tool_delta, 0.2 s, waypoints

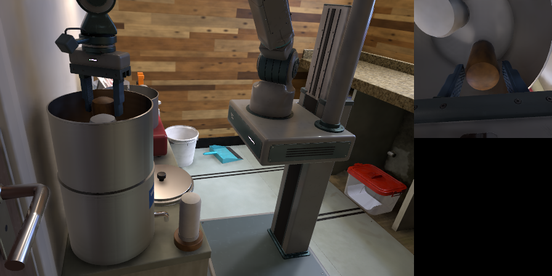R -208 233 597, 0 100 0, -97 0 22, 58. Camera 1252, 3 44 90, 100 -7 0

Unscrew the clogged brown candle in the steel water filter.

R500500500501500554500
